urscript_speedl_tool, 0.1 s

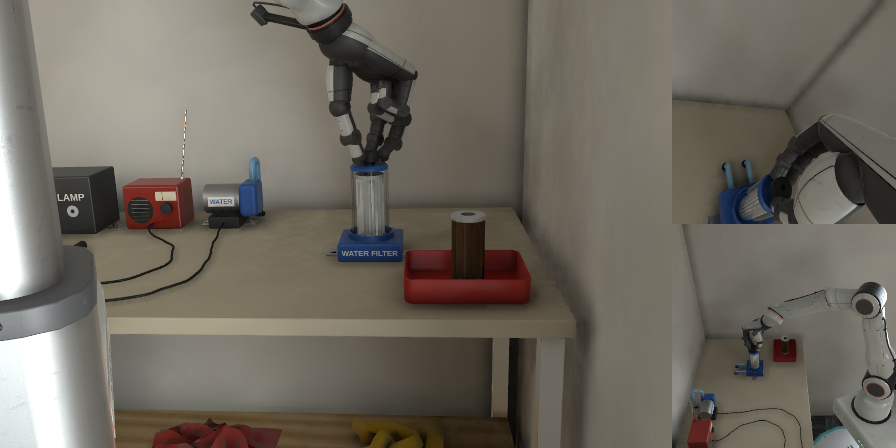R 41 163 1071, 0 100 1, 77 0 64, 22, tips 15 45 175, 34 86 177, 8 91 178, -14 61 80, -31 60 72. Camera 1131, -1 25 97, 100 4 0

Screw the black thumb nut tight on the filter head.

speedl(in_tool([0.000, 0.000, 0.000, 0.03, 0.03, 0.97]), a=5)
rq_move(242)
set_thumb([0.000, 0.000, 0.000])
set_index([0.000, 0.000, 0.000])
set_middle([0.000, 0.000, 0.000])
set_ring([0.000, 0.000, 0.000])
set_little([0.000, 0.000, 0.000])
